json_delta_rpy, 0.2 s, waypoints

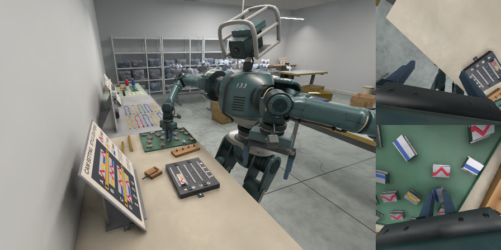R 285 -360 30, 0 0 -100, -36 93 0, 21. L 297 349 232, 0 0 -100, 39 -92 0, 110. Base. Camera 752 634 574, -49 -79 -38, -85 53 0

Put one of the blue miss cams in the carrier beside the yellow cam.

{"right": {"position": {"x": 3.2, "y": 7.2, "z": 27.1}, "rotation": {"roll": 0.0, "pitch": 0.0, "yaw": -2.5}, "grip": 0.11}, "left": {"position": {"x": -0.2, "y": 0.1, "z": 0.1}}, "base": {"forward": -0.2, "left": 0.0, "turn_left": 0.0}}
